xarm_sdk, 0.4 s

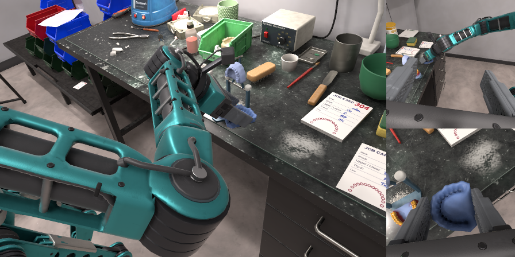R 529 -265 80, 60 -32 -73, -47 -88 0, 60. L 328 116 365, 16 -96 -25, -98 -12 -14, 94. Camera 135 -576 501, 47 57 -68, 70 -70 -10
right.set_servo_cartesian([529.0, -265.4, 80.2, 179.7, -43.1, -27.6])
right.set_gripper_position(546)
left.set_servo_cartesian([327.8, 115.6, 364.6, -151.3, -73.5, -110.5])
left.set_gripper_position(850)

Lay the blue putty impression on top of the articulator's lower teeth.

right.set_servo_cartesian([541.7, -199.6, 76.2, 179.9, -42.6, -11.3])
right.set_gripper_position(522)
